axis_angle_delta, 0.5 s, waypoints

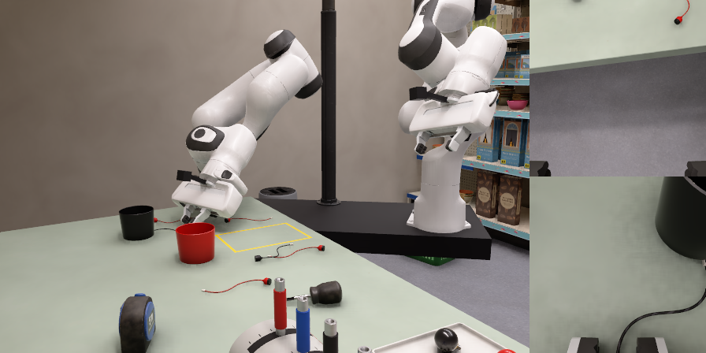R 518 -263 875, 66 -35 -67, -47 -89 0, 22. L 546 292 1064, 47 -41 -78, -81 -56 -19, 80. Camera 1581 181 1223, -95 -23 -21, -23 97 -3

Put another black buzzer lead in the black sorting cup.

right position: 0.2 -0.2 -0.9; rotation: 0.62 0.13 0.78 0.3; gripper: 0.0
left position: 0.0 0.0 0.0; rotation: -0.20 0.73 -0.65 0.1
